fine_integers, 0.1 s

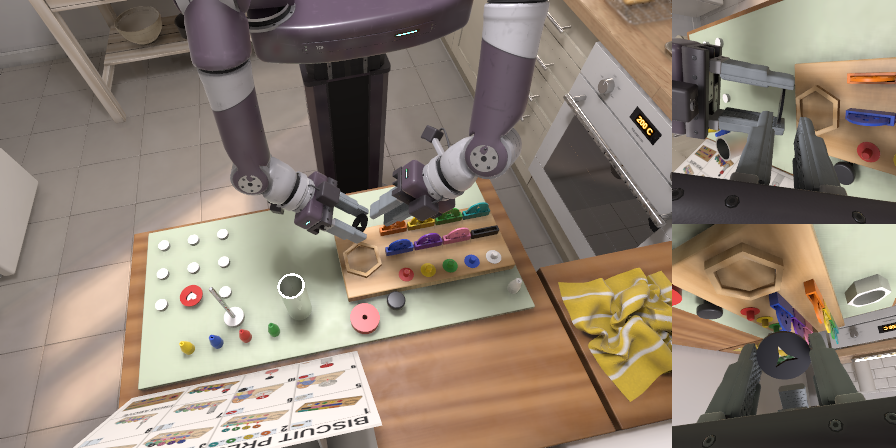R 431 -89 128, 23 73 -64, -95 30 -1, 45. L 446 -47 172, -19 -61 -77, 23 73 -64, 22. Base. Camera 824 -169 776, -53 5 -85, 19 98 -6
43143,-8920,12849,-14013,18954,6393,4506,44610,-4660,17229,-4272,-28303,10272,2188,0,0,0

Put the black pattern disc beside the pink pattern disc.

43138,-8892,12835,-14013,18956,6406,4208,44547,-4912,16979,-4303,-28310,10306,2188,-7,-2,0
